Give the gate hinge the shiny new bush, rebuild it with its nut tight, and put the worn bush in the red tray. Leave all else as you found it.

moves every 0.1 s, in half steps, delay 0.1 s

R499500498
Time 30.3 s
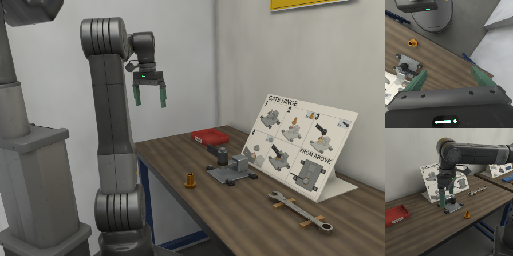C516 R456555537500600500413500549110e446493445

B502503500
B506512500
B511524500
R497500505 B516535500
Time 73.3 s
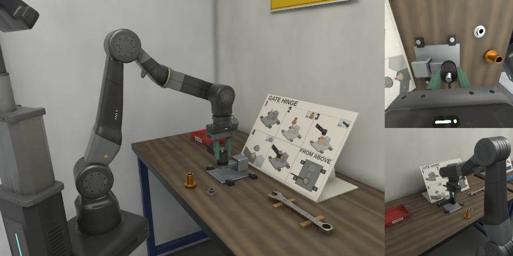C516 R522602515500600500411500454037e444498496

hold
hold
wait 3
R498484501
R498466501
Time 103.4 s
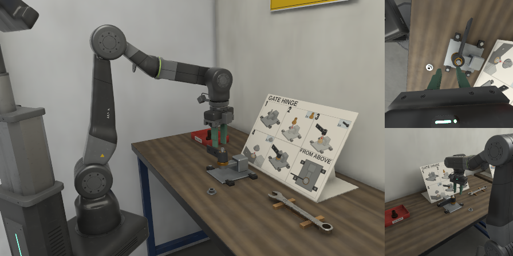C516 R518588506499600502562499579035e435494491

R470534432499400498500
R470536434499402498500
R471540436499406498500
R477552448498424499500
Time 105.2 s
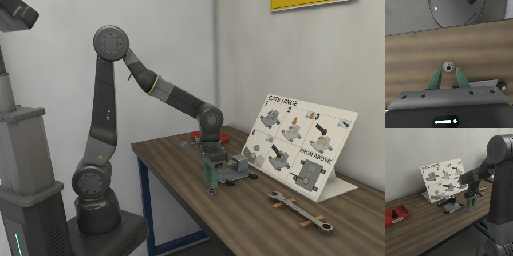C516 R510615484499600500459499591035e439495487

R498528501
R498512501499500498500
hold
hold
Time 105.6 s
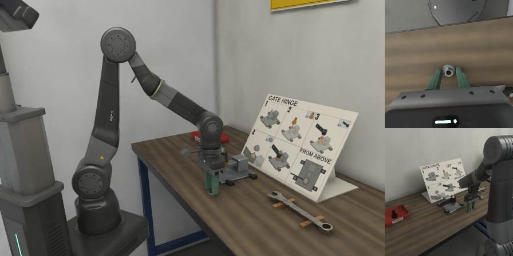C516 R509620484500600500459500591035e443497488

R498500501500500500465
hold
hold
hold
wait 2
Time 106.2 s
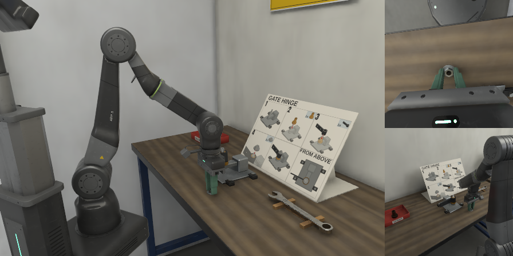C516 R509620484500600500459500591018e443497488

hold
hold
R500484500
R500466500500496500500
R500446508500480500500
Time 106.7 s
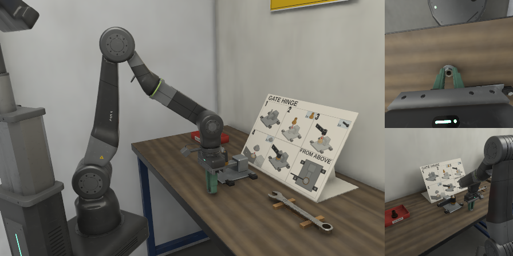C516 R510618484500600500458500591018e443496487

R506432519500462500500
R510436528500442500500
R513450536500426500500
R515460537500420500500
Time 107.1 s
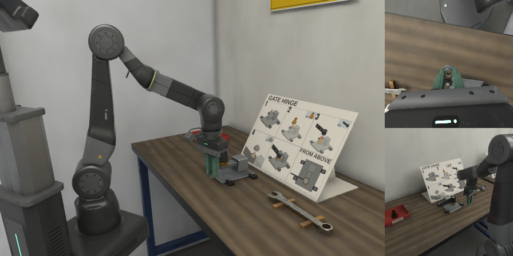C516 R511605488500600500430500571018e435494487

R513464538500418500500
R513466538500418500500
R514466540500418500500
R516466539502418499500
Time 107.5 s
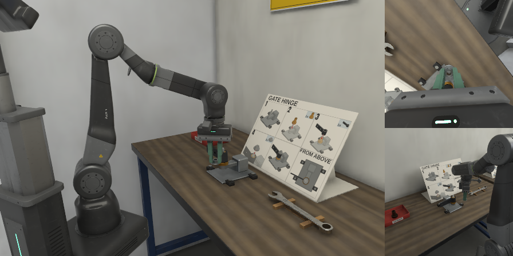C516 R515597496500600500402500517018e434494488

R515466537502420499500
R513466538500420500500
R513466538500418500500
R513466538500418500500
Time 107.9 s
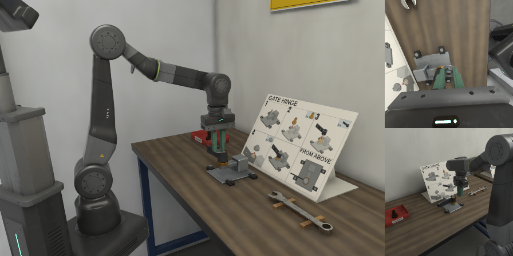C516 R518589506500600500413500450018e434494491

R513470536502420499500
R513486536502422499500
R511506532500430500500
R508522521500456500500
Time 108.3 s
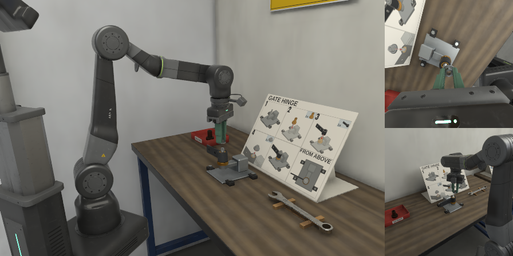C516 R521586513500600500455500411018e437495493

R502526508500482500500
R498518501
hold
hold
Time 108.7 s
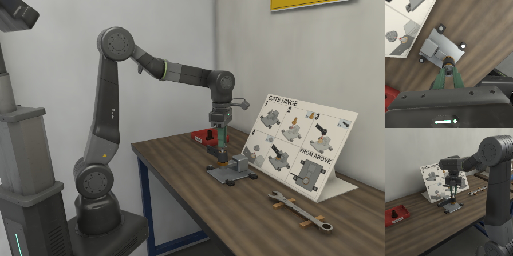C516 R522590515500600500462500407018e439496494

hold
R498504501
R498510501
R498512501
R498510499
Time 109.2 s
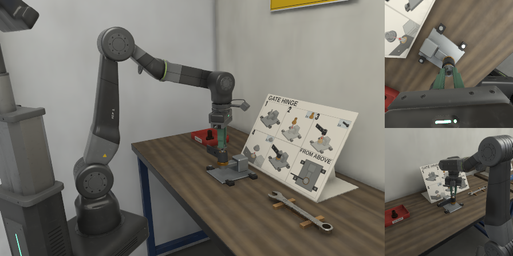C516 R522591515499600500462500408018e439496494

R498510499
R498510501
hold
hold
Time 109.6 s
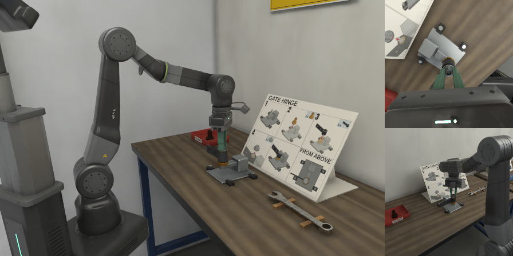C516 R522594515500600500462500408018e440496495

R498502499500526500500
R498502499500556500500
R498502499500584500500
R498502499500602500500
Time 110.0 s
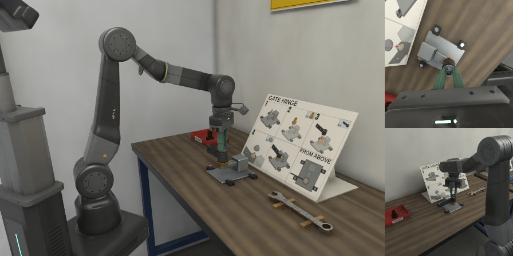C516 R522594515500600500438500422018e440496495

R498500499500608500500
R496500499500610500500
R496500499500610500500
R496500499500608500500
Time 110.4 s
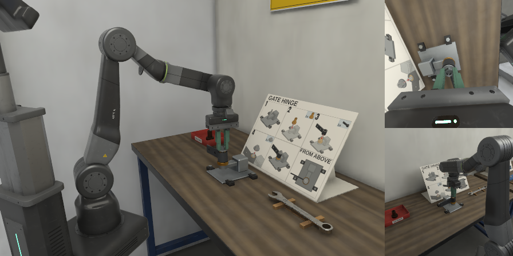C516 R522594515500600500400500491018e440496495

R496500499500610500500
R496500499500610500500
R496500499500610500500
R496500499500610500500
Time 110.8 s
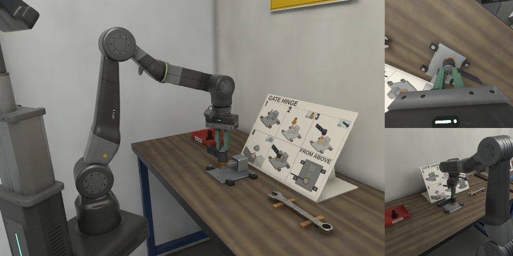C516 R522594515500600500419500559018e440496495

R496500499500608500500
R496500499500608500500
R496500499500610500500
R496500501500610500500
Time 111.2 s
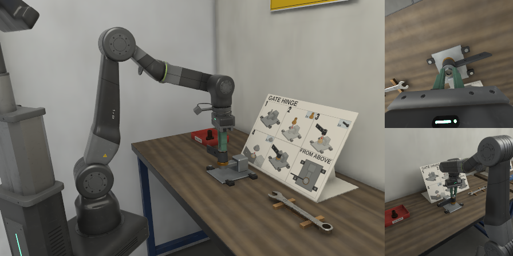C516 R522594515500600500488500599018e440496495

R496500501501610502500
R496500501501610502500
R496500501500608500500
R496500501500608500500
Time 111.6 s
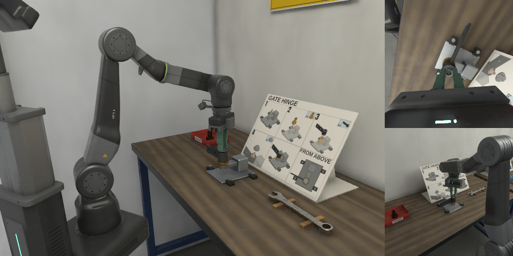C516 R522594515500600500572500569018e440496495

R496500501500610500500
R496500501500606500500
R496498501500590500500
R496498501500570500500
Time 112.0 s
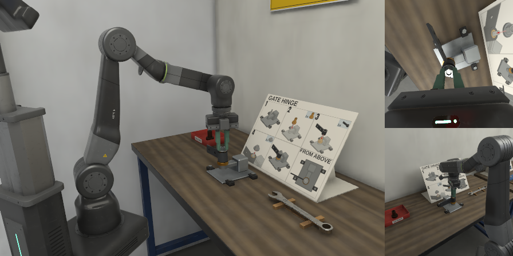C516 R522594515500600500600500505018e440496495

R496498501500540500500
hold
hold
hold
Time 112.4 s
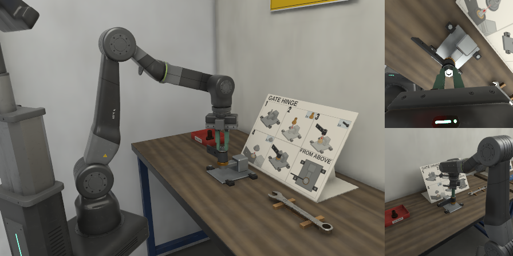C516 R522594515500600500596500472018e440496495

R496498501500500500519
hold
hold
hold
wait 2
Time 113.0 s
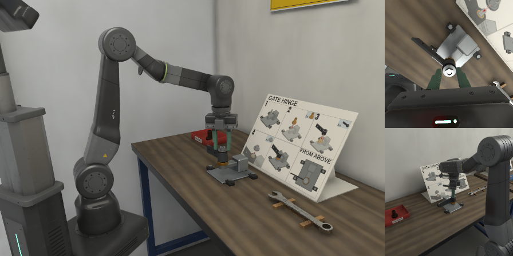C516 R522594515500600500596500472037e440496495

R499498498500484500500
R499498498500458500500
R498498501500430500500
R498498501500406500500
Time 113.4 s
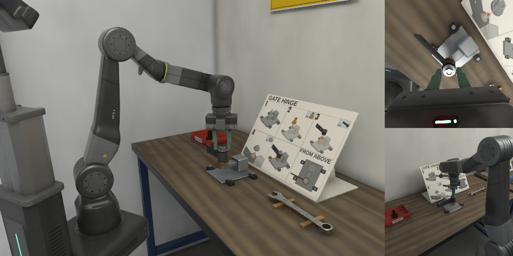C516 R522594515500600500599500486037e440496495

R498498501500392500500
R498500501500390500500
R498500501500390500500
R498498499500390500500
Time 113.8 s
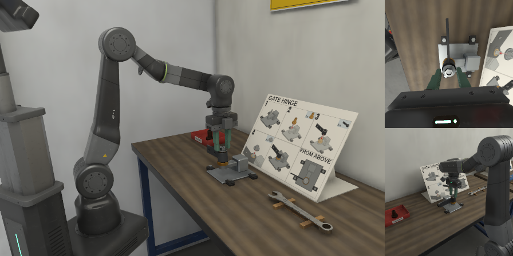C516 R522594515500600500581500559037e440496495

R498498499500388500500
R498498501500388500500
R498500501500390500500
R498500501500390500500
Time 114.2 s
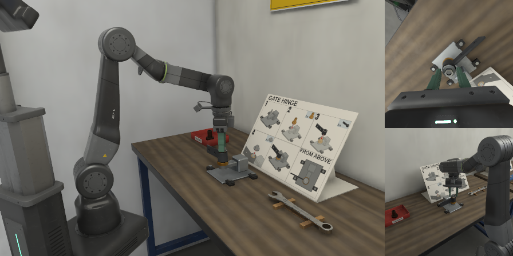C516 R522594515500600500510500599037e440496495

R498498499500388500500
R498498499500388500500
R498498501500390500500
R498500501500390500500
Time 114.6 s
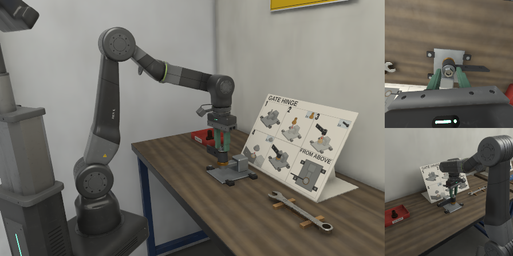C516 R522594515500600500433500574037e440496495

R498500501500390500500
R498498499499390498500
R498498501499388498500
R498498501500388500500
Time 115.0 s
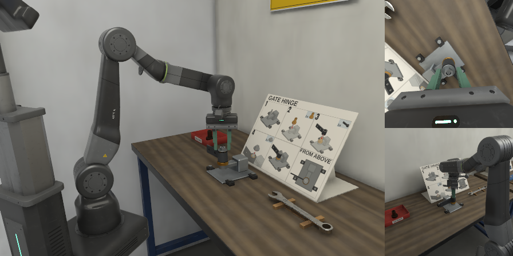C516 R522594515500600500401500490037e440496495

R498500501500390500500
R498500499500390500500
R498498499500388500500
R500498500500388500500
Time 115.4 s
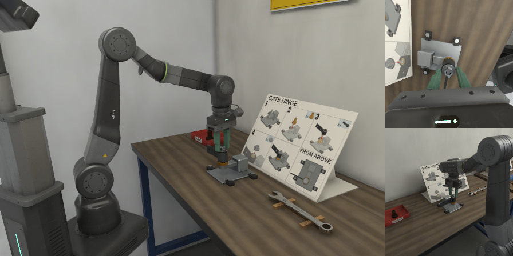C516 R522594515500600500433500426037e440496495

R498498501500398500500
R498500501500410500500
R498500499502432499500
R498498499502458499500
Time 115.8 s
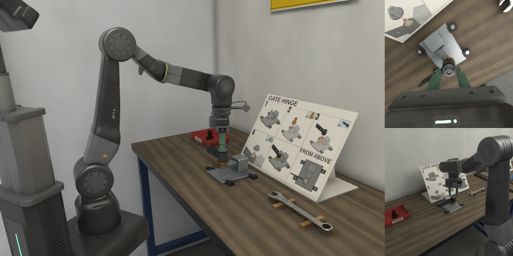C516 R522594515500600500503500400037e440496495

R498498501499478498472
hold
hold
hold
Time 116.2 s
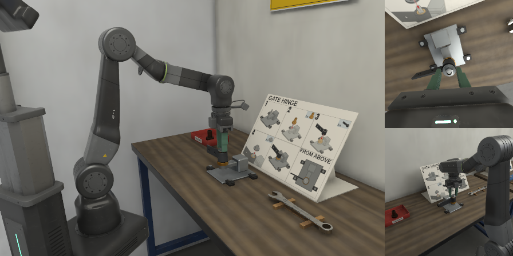C516 R522594515500600500524500403037e440496495

R498498499
hold
hold
hold
R498498501500514500500
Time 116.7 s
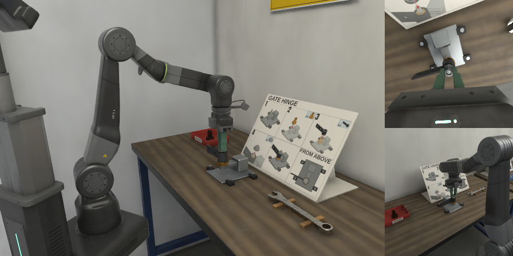C516 R522594515500600500524500403018e440496495

R498498501500542500500
R498498501500572500500
R498498501500596500500
R498498501500610500500
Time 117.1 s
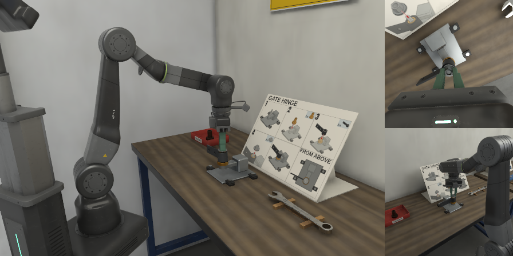C516 R522594515500600500485500401018e440496495

R498498501502614499500
R498498501502614499500
R498498501500614500500
R498498499500614500500
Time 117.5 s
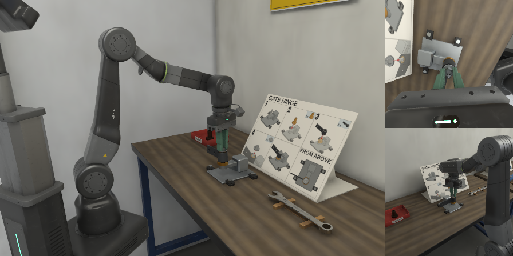C516 R522594515500600500415500447018e440496495

R498498499500614500500
R496498499500614500500
R496498499500612500500
R496498499500612500500
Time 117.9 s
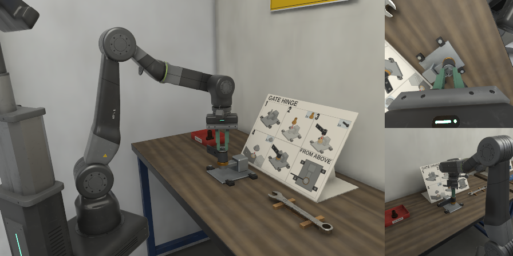C516 R522594515500600500402500519018e440496495

R496498499500614500500
R496498499500614500500
R496498499500614500500
R496498499500614500500
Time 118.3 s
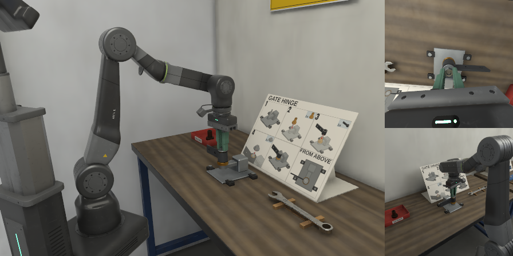C516 R522594515500600500459500591018e440496495

R496498499500614500500
R496498499500614500500
R496498501500614500500
R496498501500614500500
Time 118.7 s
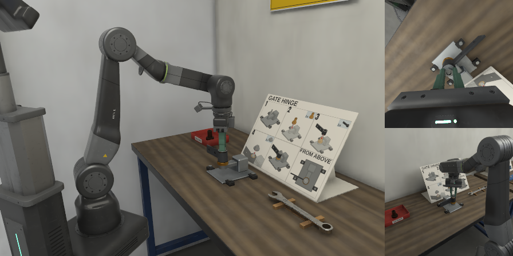C516 R522594515500600500542500591018e440496495

R496498501500614500500
R496498501500614500500
R496498501500614500500
R496498501500602500500
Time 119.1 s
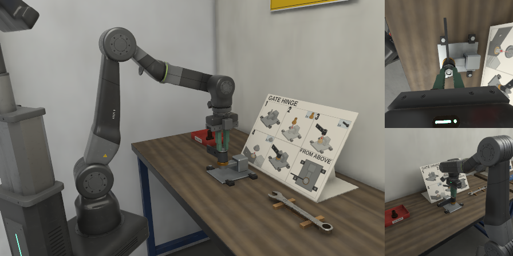C516 R522594514500600500593500537018e440496495

R496498501500584500500
R496498501500558500500
R496498501500526500500
hold
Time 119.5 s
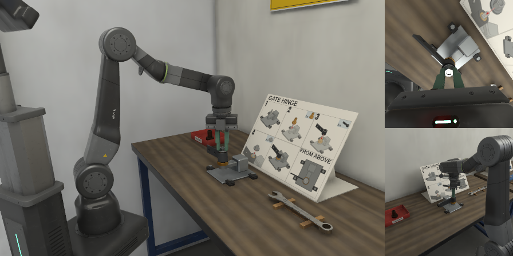C516 R522594514500600500597500475018e440496495

R496498501500500500500
hold
R496498501500500500519
hold
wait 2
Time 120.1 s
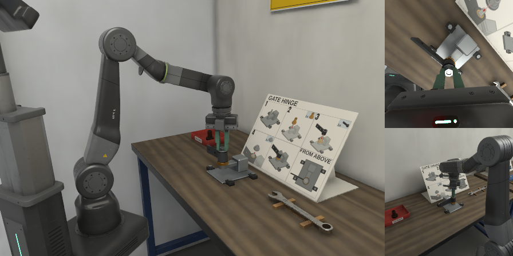C516 R522594514500600500596500472018e440496495

hold
hold
R498498501500484500500
R498498501500458500500
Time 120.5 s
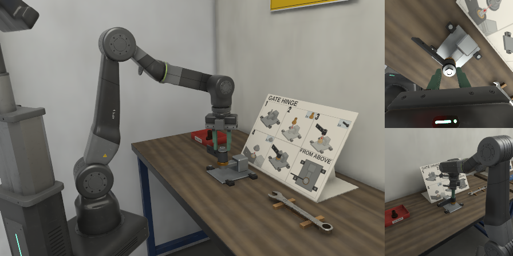C516 R522594515500600500596500473037e440496495

R498500501500430500500
R498500499500406500500
R498498499500392500500
R500498500500390500500
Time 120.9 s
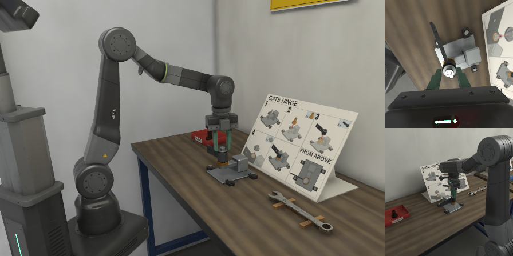C516 R522594515500600500591500541037e440496495

R500498500500390500500
R498500501500388500500
R498500499500388500500
R498498501500390500500
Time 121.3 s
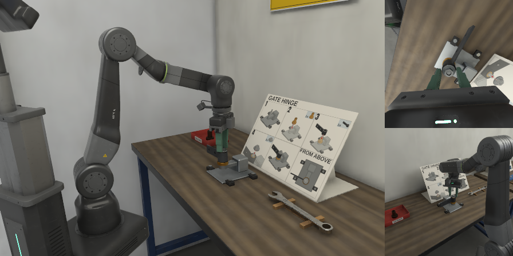C516 R522594515500600500541500591037e440496495

R498498501500390500500
R498498501500390500500
R498500499500388500500
R498500499500388500500
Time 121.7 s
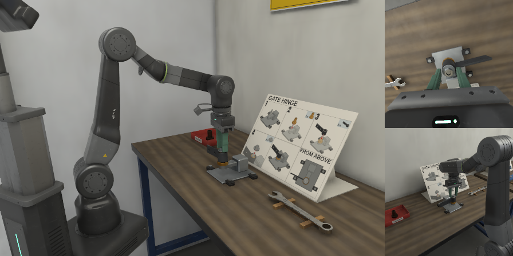C516 R522594515500600500450500587037e440496495

R498498501500390500500
R498498501500390500500
R498498501500390500500
R498500499500390500500
